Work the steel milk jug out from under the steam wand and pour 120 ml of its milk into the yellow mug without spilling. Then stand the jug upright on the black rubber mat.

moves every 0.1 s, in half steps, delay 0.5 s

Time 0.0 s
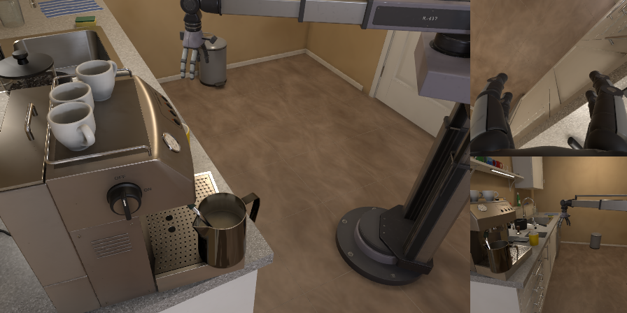C540 R463662574500600500468500405126t518426647i518574647m482574647r482426647e488601572

hold
R500500498500502502500
R499500494501504504500
R500500484501508508500
R500498474504512512500
R502498461503520518500
R502494449502524524500
R504492431499530531500
R503486415495536535500
R505480400487538536500
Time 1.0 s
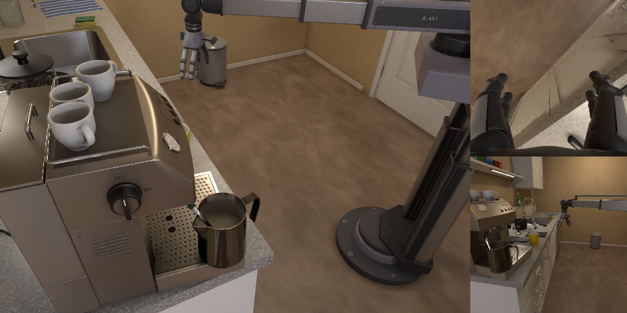C540 R463662573497600500465500406126t518426647i518574647m482574647r482426647e489601570

R505474390482538539500
R510470379475538538500
R513468371469536537500
R515466362465534534500
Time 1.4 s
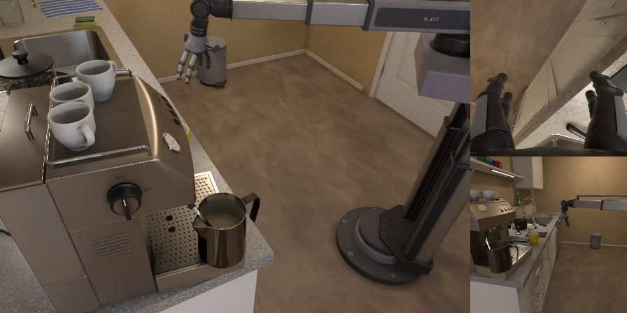C540 R463661563482598503451494413126t518426647i518574647m482574647r482426647e499601560

R519462362460532530500
R524460355454530527500
R530458350449526524500
R533456347446524520500
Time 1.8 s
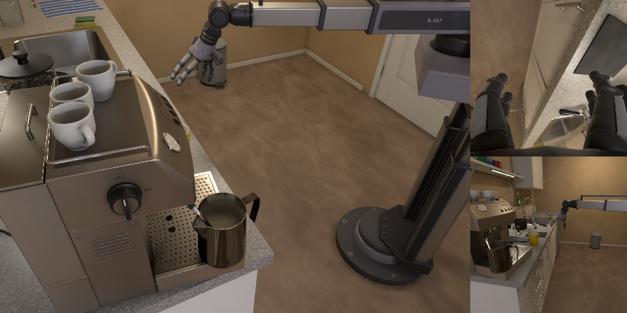C540 R464655537454589500433465435126t518426647i518574647m482574647r482426647e519601536

R539456344444522517500
R543456342441518511500
R547456341438516507500
R552456338438514501500
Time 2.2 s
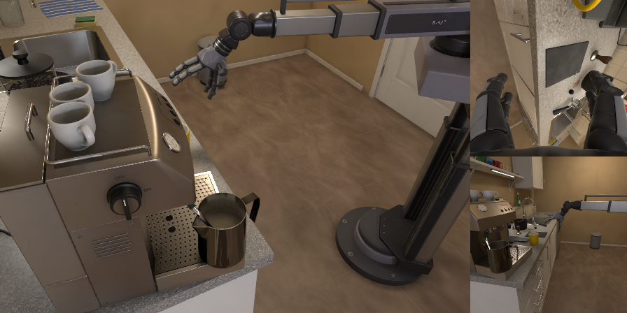C540 R467648511438578490431439461126t518426647i518574647m482574647r482426647e530601522

R558456335435510498500
R560460339436508492500
R562462339435506488500
R567464342439502483500
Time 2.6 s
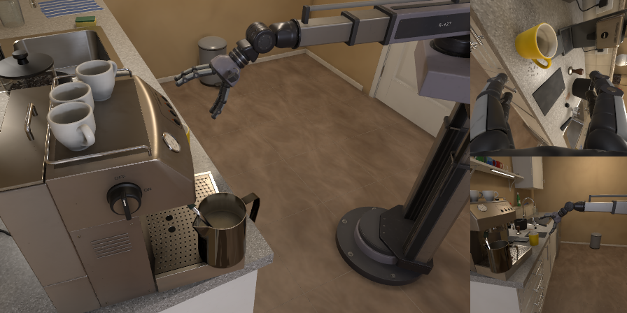C540 R476638474426561471436424505126t518426647i518574647m482574647r482426647e546601498

R568466348440500479500
R563472367448500478500
R559476380456498476500
R553482399464496477500
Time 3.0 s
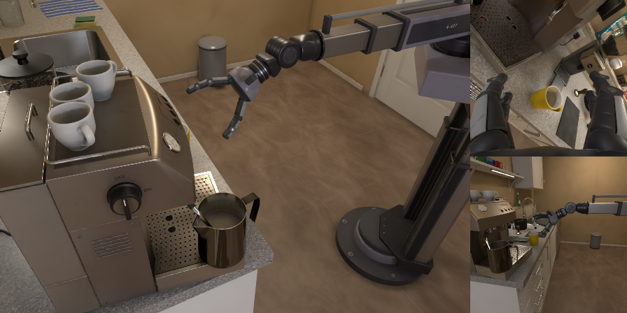C540 R486630445424548455436434539126t518426647i518574647m482574647r482426647e555601483

R547486412468496479500
R540490429475498482500
R532496445481498485500
R522498460486498490500
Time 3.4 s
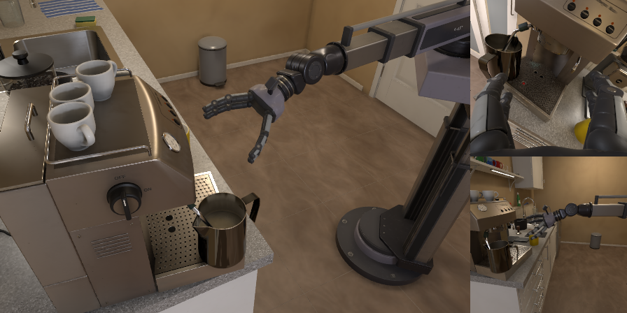C540 R501623410430535438429468563126t518426647i518574647m482574647r482426647e566601461

R514498476491498493500
R508500487
hold
R500500500500500498500
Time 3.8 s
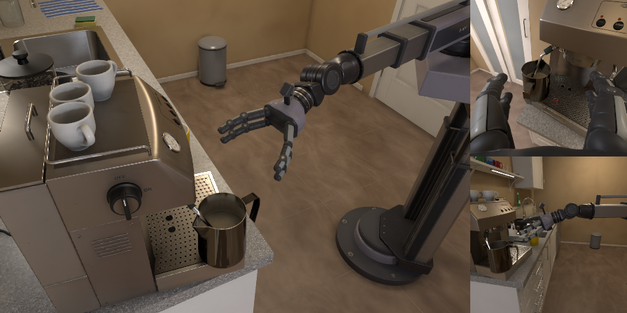C540 R511620393436532430425493566126t518426647i518574647m482574647r482426647e570601451

hold
hold
R498500498
R495504493502500500500
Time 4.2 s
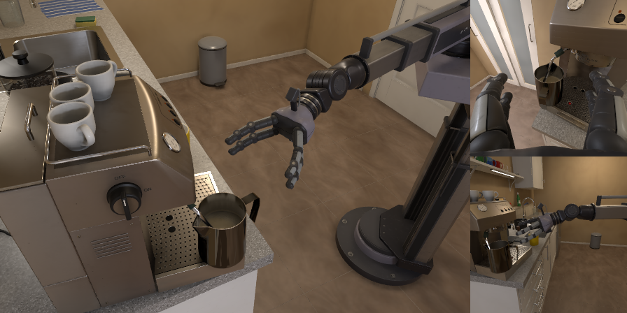C540 R514620388437531428425499566126t518426647i518574647m482574647r482426647e571601449

R488510486506500497500
R481520479509500493500
R471528472511500490500
R466534465514500488500
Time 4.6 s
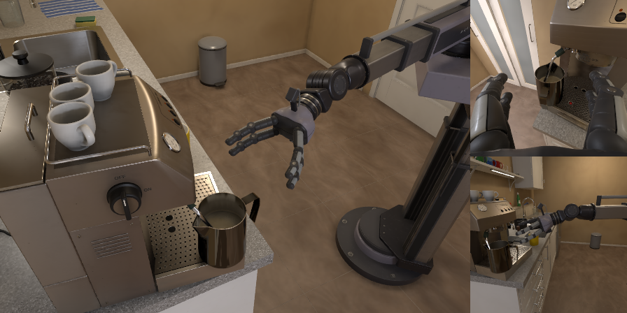C540 R514620388438531428425500566126t518426647i518574647m482574647r482426647e571601449

R466538463516500485500t500503501i500496501m500496501r500504501
R464540463518500485500t500510503i500486504m500486504r500514504
R464540463518500485500t500503500i500499500m500499500r500501500
R464542463518500483500t500509502i500486503m500486503r500514503
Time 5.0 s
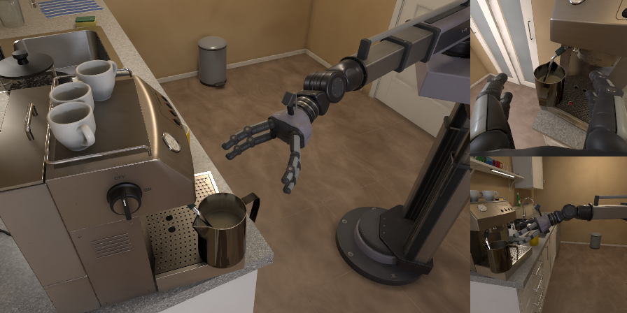C540 R511622386438534429425500566126t518426647i518574647m482574647r482426647e568601446

R469538466518500483500t500497498i500504498m500504498r500496498
R471534470516500485500t500501500i500497500m500497500r500503500
R478526475513500490500t500509501i500487501m500487501r500513501
R483522480509500493500t500502499i500500498m500501498r500499498
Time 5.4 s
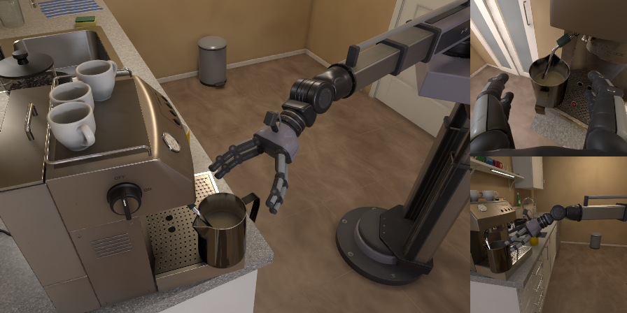C540 R505630378442547433424500566123t518430648i518569648m482569648r482431648e559601436

R488516486507500493500t500501498i500502497m500502497r500498497
R491510491t500503499i500498499m500498499r500502499
R495504497t500514501i500483502m500483502r500517502
R498502500502500500500t500498499i500503499m500503499r500497499
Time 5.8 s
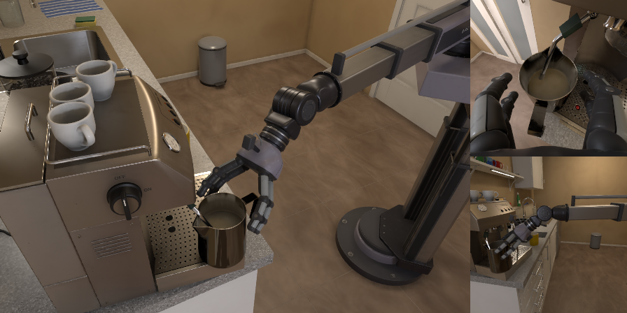C540 R498638371448561440424500565116t518433648i518565649m482565649r482435649e549601425

R500502500t500500499i500503498m500505498r500495498
Rt500503500i500497500m500496500r500505500
Rt500519500i500473499m500473500r500527500
Rt500531498i500456495m500455495r500546496
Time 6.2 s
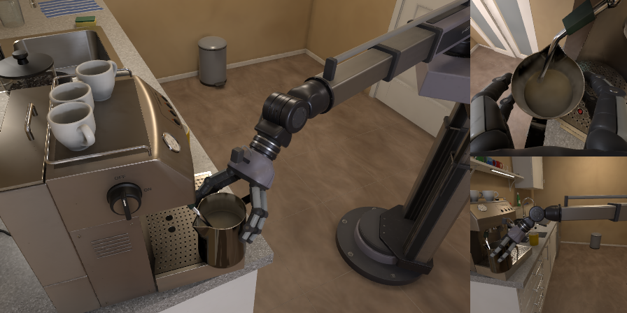C540 R495641368451566443424500565107t518438647i518561647m482561647r482439647e544601420

Rt500503500i500498500m500497500r500504500
Rt500514500i500481500m500479500r500522500
Rt500527498i500463495m500462496r500539496
Rt500532496i500456492m500455493r500546493
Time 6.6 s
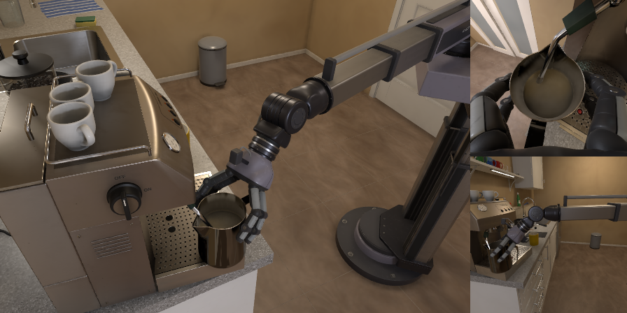C540 R495642368451567444424500565094t518444647i518555648m482556648r482443647e544601419

Ri500456492m500454493
Rt500530497
hold
hold
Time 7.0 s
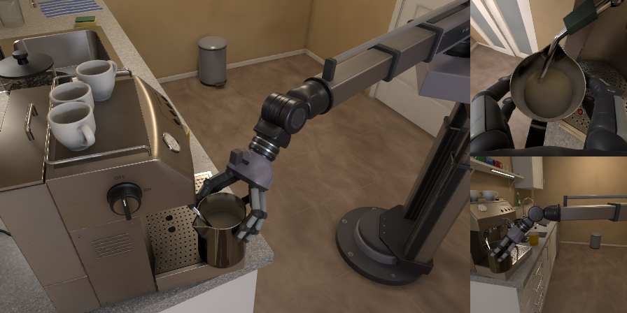C540 R495642368451567444424500565089t519447647i518552648m482554648r482445647e544601419

R497496490494492501500
R495492479492486499500
R494488471488482498500
R499484470485482494500
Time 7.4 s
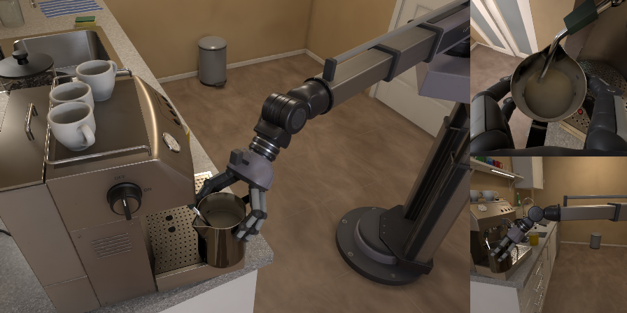C540 R495642368451567444424500566088t519448647i518552648m482554647r482447647e544601419

R502484475482484491500
R505482479481490485500
R506484485481498479500
R506484489480504475500
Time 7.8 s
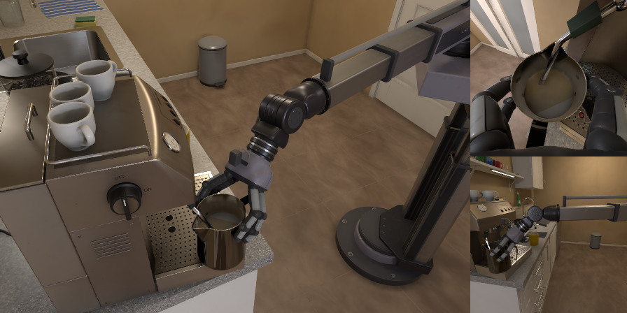C540 R495642366454566440421501562088t519448647i518552648m482554647r482447647e542601419

R506488497484510472500
R504490501486516474500
R503492504486522476500
R503494506488526477500
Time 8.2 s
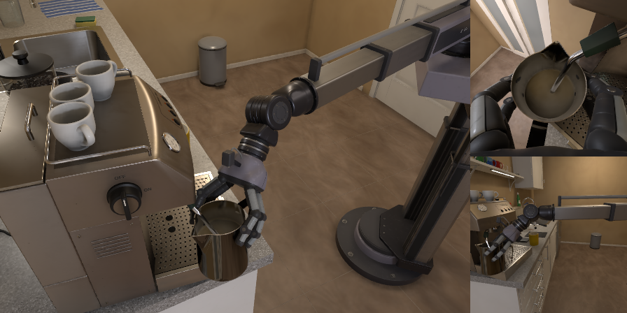C540 R495639360465562429416513553088t519448647i518552648m482554647r482447647e535601420

R503498506488528477500
R501500506491528479500
R500502502493528481500
R500504500495528483500
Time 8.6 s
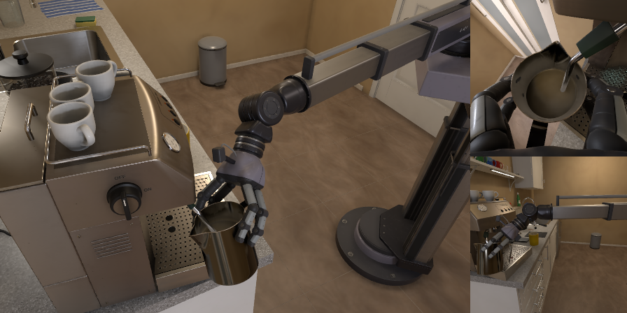C540 R496637358472559424424534555087t519449647i518552648m482554647r482447647e533600421

R504506497500528486500
R505510495502528490500
R509514493504526489500
R511518490506526489500t500532495i500453490m500452491r500546491
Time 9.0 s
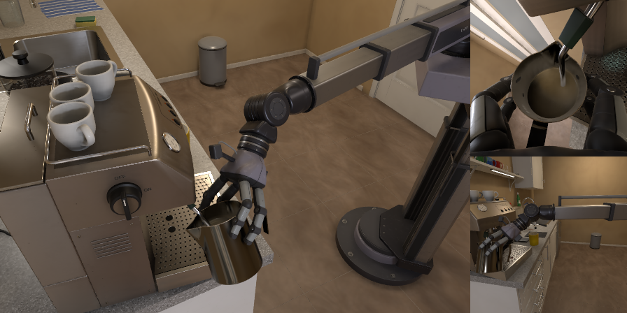C540 R496637359466558426445551566087t519449647i518552648m482554647r482447647e537601421

R512520488508524487500
R516524487507524483500
R518528487509522480500
R522530485513518480500
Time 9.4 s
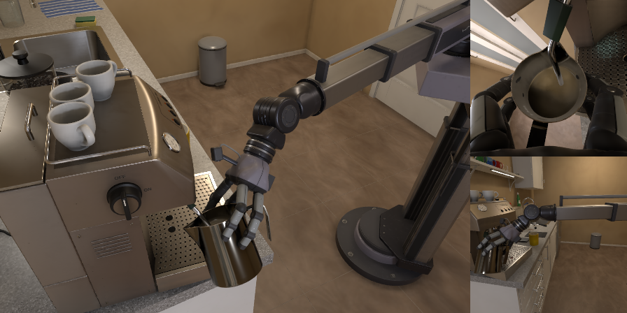C540 R496638359458561433461555574087t519449647i518552648m482554647r482447647e540600417

R530534483517510479500
R538534484519502479500
R546530483520494483500
R548522485521484489500
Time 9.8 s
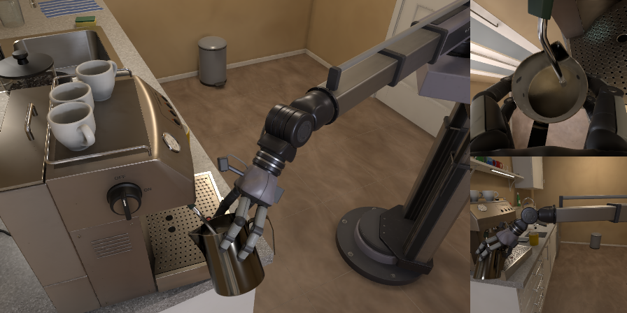C540 R498643357454569444480553582087t519450646i518553647m482555647r482448647e545601409

R545514491518474497500
R542506498513468504500
R539500502507464509500
R537496506506464511500
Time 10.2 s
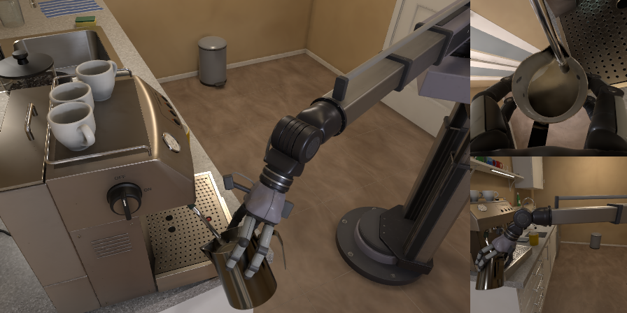C540 R504650353460581457494545589087t519450646i518553647m482555647r482448647e546601398

R532492509502466516500
R530490514501466518500
R529486516501468520500
R527484518501470520500
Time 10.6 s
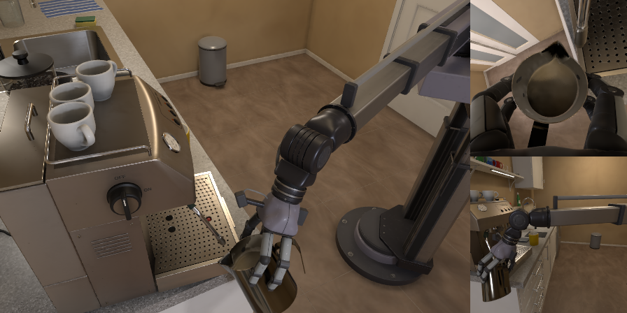C540 R514654351469587462478533592087t519450646i518553647m482555647r482448647e551600394

R525482520499474522500
R524482523499476522500
R524482523499480522500
R521482521499482522500
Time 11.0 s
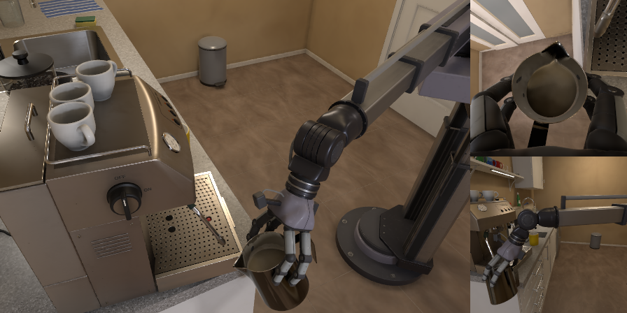C540 R521653353469584456452526584087t519450646i518553647m482555647r482448647e557601400

R519482519501486522500
R517484520501488520500
R515484518501490518500
R513486516500492516500
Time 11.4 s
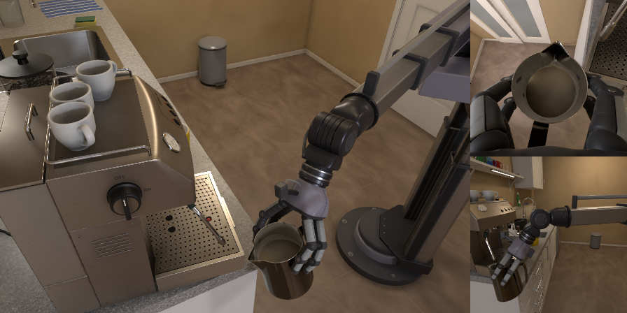C540 R525649356465580451436518575087t519450646i518553647m482555647r482448647e563600405

R509490509500496510500
hold
hold
hold
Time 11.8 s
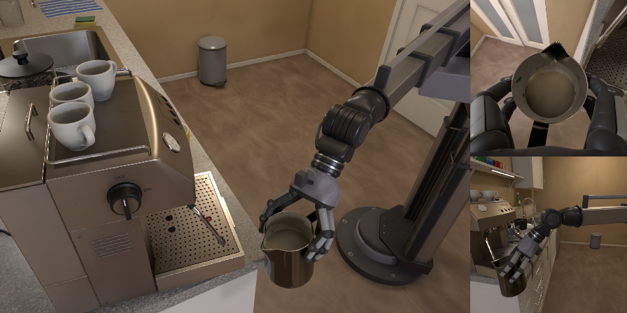C540 R529646360458574447426506567087t519450646i518553647m482555647r482448647e570600412

hold
hold
R500496502
R500484502e502488502
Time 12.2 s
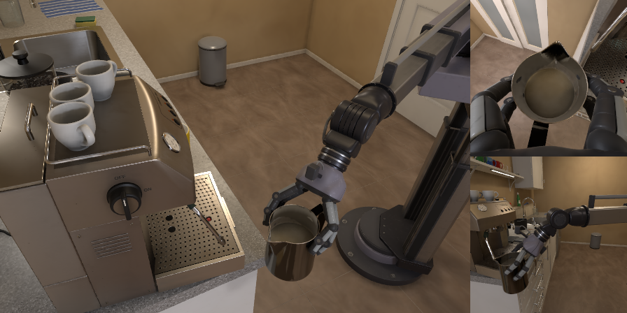C540 R530644362455571446423500564087t519450646i518553647m482555647r482448647e574600414

R502466502e502470502
R502448502e505456503
R502438502e505452505
R500434502e507452507
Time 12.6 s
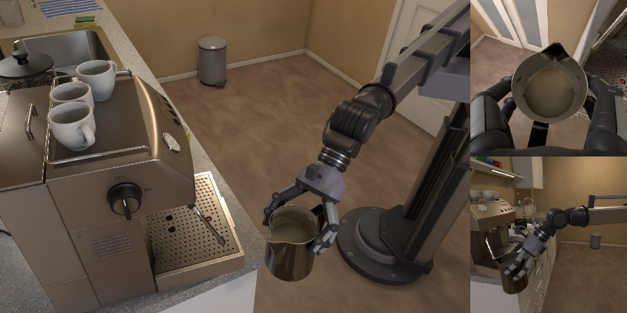C540 R530644362455571446423501564087t519450646i518553647m482555647r482448647e574600414

R502440502e505454503
R502444502e502454502
R502452502506500497500e500454498
R500466502e497462496
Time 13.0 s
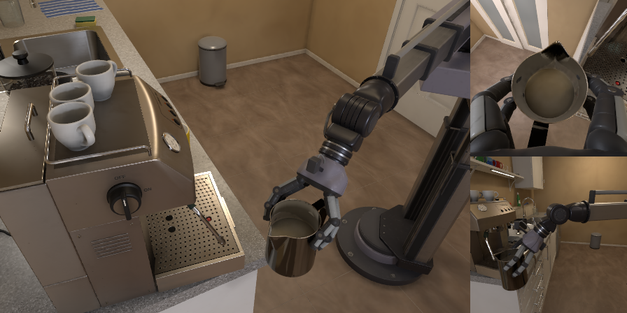C540 R530638362455571445423501564087t519450646i518553647m482555647r482448647e574595415

Re495482495
hold
hold
hold
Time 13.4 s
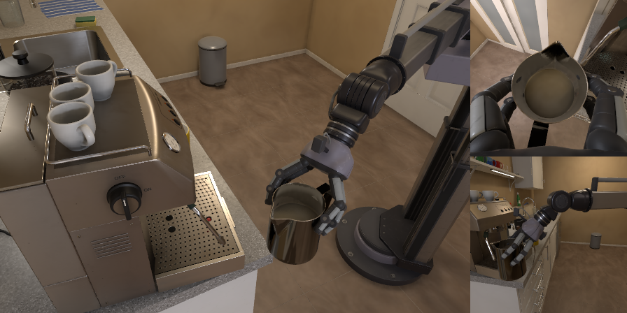C540 R530626362454569444423501564087t519450646i518553647m482555647r482448647e575582415

hold
R506496511
R507494521498500502500
R505492530496502503500
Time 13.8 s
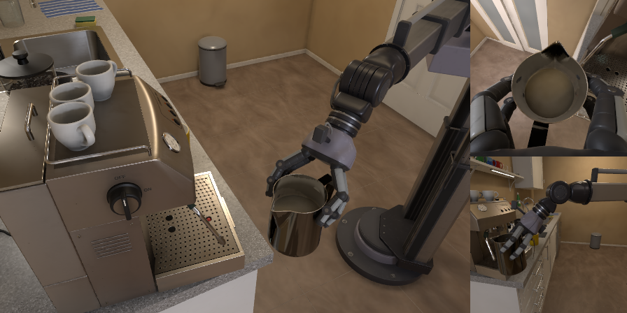C540 R530623362455571446423500564087t519450646i518553647m482555647r482448647e574580414

R497492535497504505500
R491494544497506505500
R486492557497506505500
R485492573496508503500
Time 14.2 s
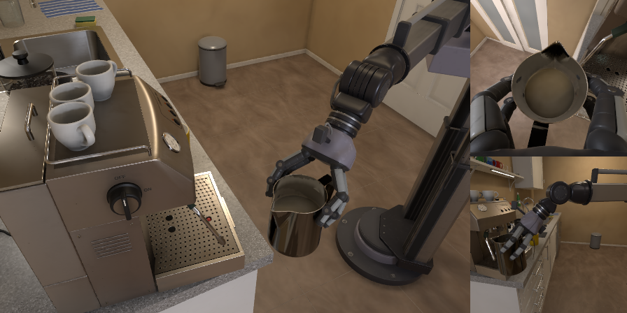C540 R530623363455571446423500564087t519450646i518553647m482555647r482448647e575579416

R486494581498508502500
R485496589498510500500
R482498596500510500500
R479500598500510500500
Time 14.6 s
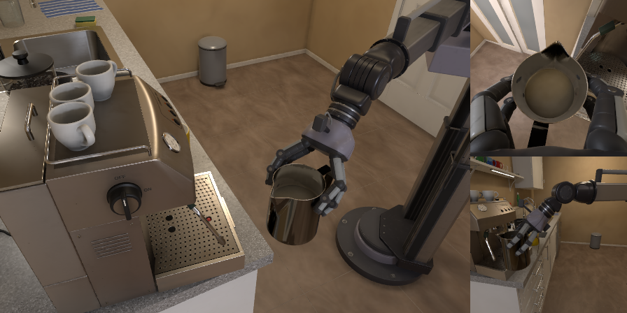C540 R530622369452569446425500566087t519450646i518553647m482555647r482448647e576579421

R476500597502510500500
R472504595502512498500
R470508594501512494500
R464514595502512490500
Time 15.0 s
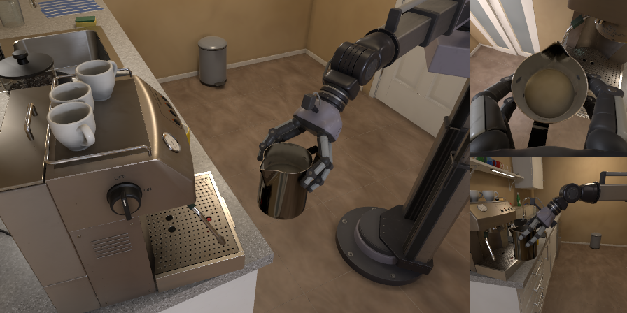C540 R526621385448567447429500570087t519450646i518553647m482555647r482448647e576580436

R460516593504510485500
R455520592504510483500
R451522590503512481500
R448526585503512479500
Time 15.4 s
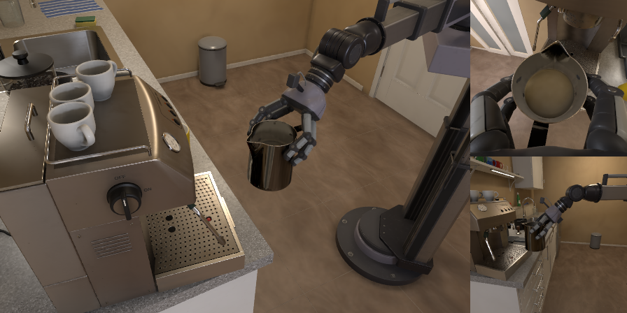C540 R521621405445568452434500575087t519450646i518553647m482555647r482448647e574580451

R446524581505510477500
R443524579504510475500
R443524575502510473500
R447520565502508473500
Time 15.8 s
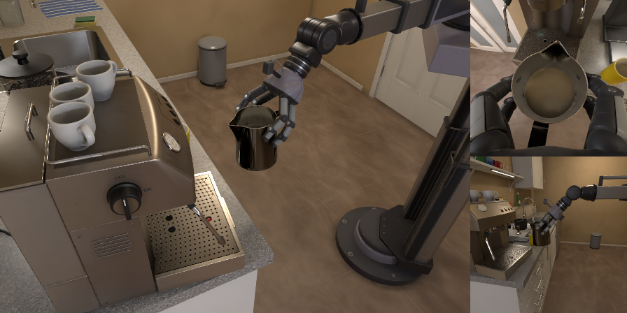C540 R511625427449575458441506581087t519450646i518553647m482555647r482448647e562580468

R449518560502508475500
R454516554502506475500
R457514547502506475500
R462512540501506478500
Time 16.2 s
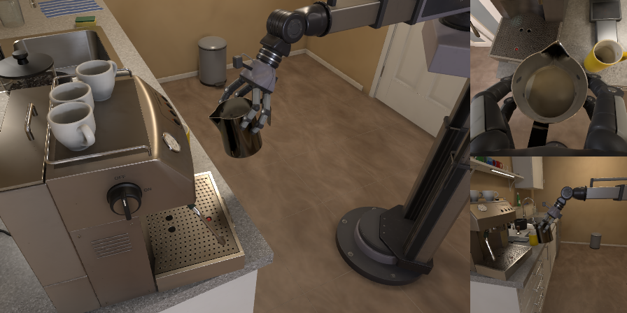C540 R501630442458582462448512585087t519450646i518553647m482555647r482448647e549580477

R467508533501506480500
R474506528501504482500
R479504521502502486500
R488502514500502490500
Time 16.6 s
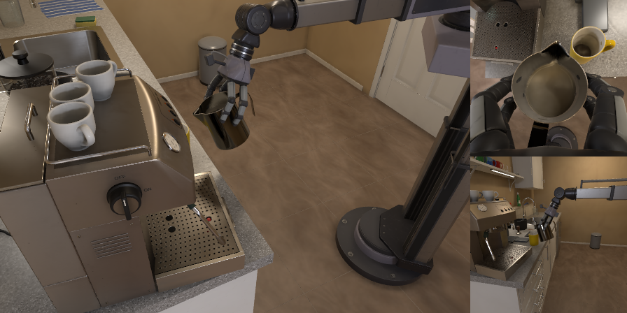C540 R491634454471589465456520587087t519450646i518553647m482555647r482448647e532580485

R493500509499500492500
R499498504499500496500
hold
hold
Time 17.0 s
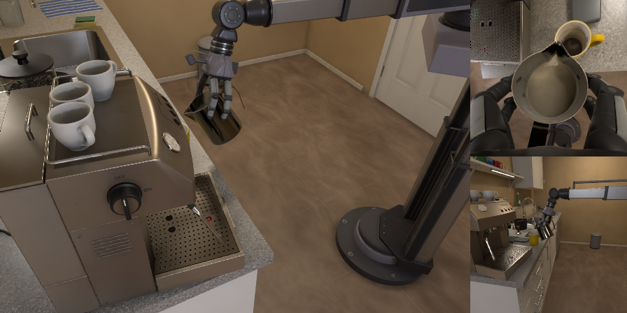C540 R484637461483593467462525589087t519450646i518553647m482555647r482448647e518580490

hold
R500500502
hold
R500500502500500498500
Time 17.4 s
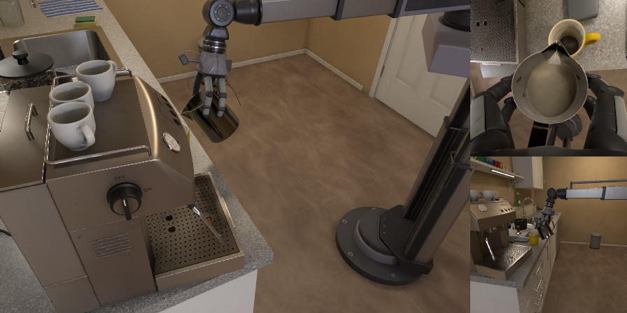C540 R482637463488593466464527589087t519450646i518553647m482555647r482448647e513579492

hold
hold
hold
hold
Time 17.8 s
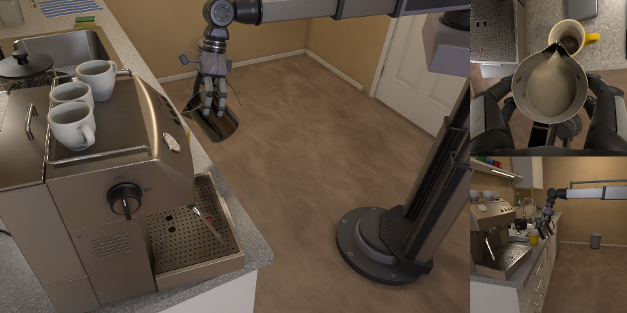C540 R482637463487593467464527589087t519450646i518553647m482555647r482448647e513579492

hold
hold
hold
hold
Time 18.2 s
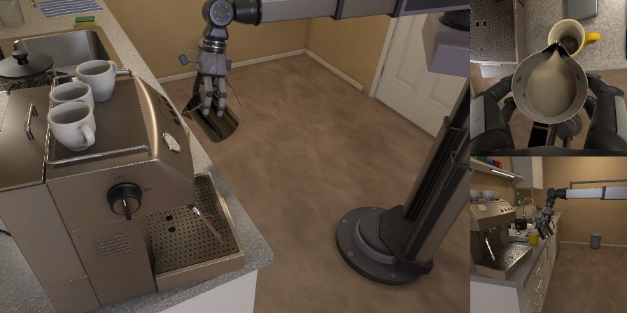C540 R482637464488594467464527589087t519450646i518553647m482555647r482448647e513579492

hold
R498500500499500492500
R496502501500500486500
R490502503499500480500
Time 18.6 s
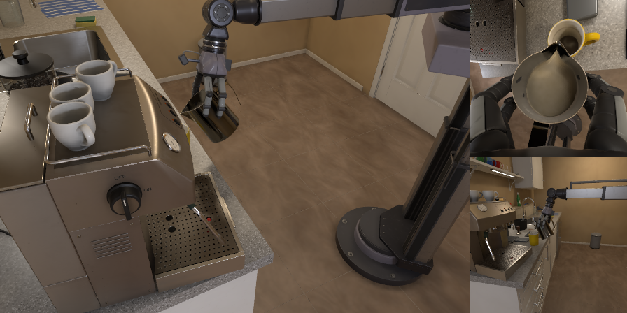C540 R482637464488594467464527589087t519450646i518553647m482555647r482448647e513579492

R489502506501500478500
R488500504501500478500
R490498502499500480500
R494498501500500486500
